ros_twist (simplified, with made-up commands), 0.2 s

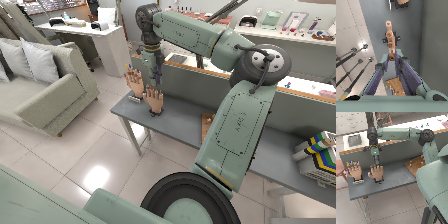R 669 258 223, 0 0 -100, 97 -24 0, 15. Base. Camera 229 28 565, 62 23 -75, 35 -93 0

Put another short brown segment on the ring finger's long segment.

twist: {linear: {x: -0.001, y: 0.002, z: -0.017}, angular: {x: 0.00, y: 0.00, z: 0.00}}
gripper: {position: 0.009}
cmd_vel: {linear: {x: 0.000, y: 0.000}, angular: {z: 0.00}}
